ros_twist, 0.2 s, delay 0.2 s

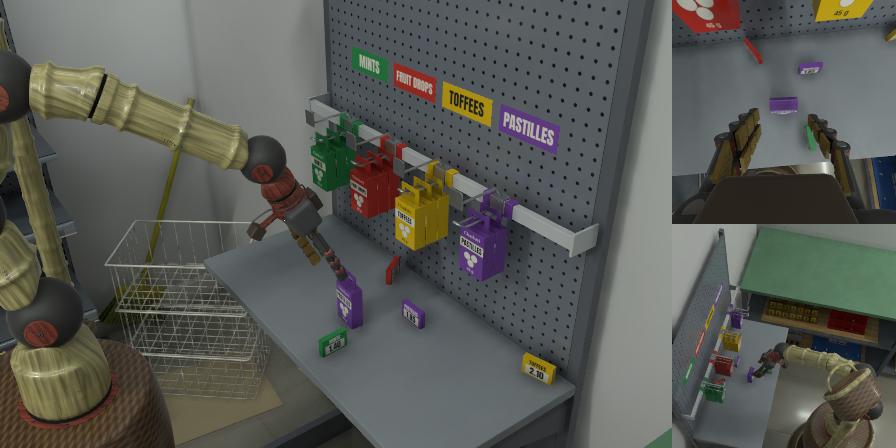R 528 161 161, 36 23 -90, 54 -84 0, 73. Base. Camera 604 -994 924, -4 86 -51, 100 3 -4

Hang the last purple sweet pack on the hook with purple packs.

twist: {linear: {x: 0.029, y: 0.019, z: -0.076}, angular: {x: 0.00, y: 0.00, z: 0.00}}
gripper: {position: 0.073}
cmd_vel: {linear: {x: 0.000, y: 0.000}, angular: {z: 0.00}}
